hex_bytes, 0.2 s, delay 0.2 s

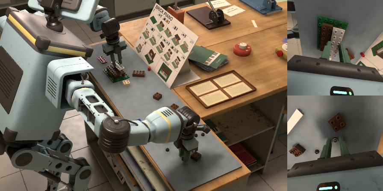R 161 1163 1043, 0 100 0, 46 0 -89, 24. L -140 1116 1650, 11 99 -3, 86 -8 49, 25. Base. Camera 1993, 0 63 78, 100 0 0

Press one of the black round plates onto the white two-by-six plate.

800800800800800800C8F7FD804807800800800FF2800800800
